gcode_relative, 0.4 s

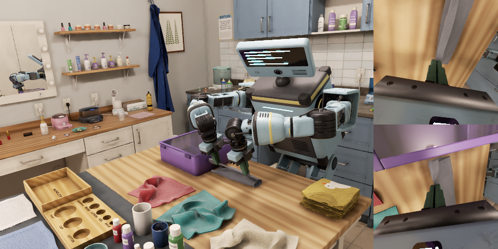R 521 -81 80, -30 0 -95, -95 -1 30, 2. L 520 85 80, -29 0 -96, -96 0 29, 2. Base. Camera 1397 818 619, -60 -75 -27, -77 64 -7

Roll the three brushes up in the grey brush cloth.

T1 G91 G1 X8.1 Y0.5 Z-18.0 A-0.3 B4.1 C-0.1 S0.9
T2 G91 G1 X7.6 Y0.1 Z-17.1 A0.0 B4.1 C0.0 S0.0
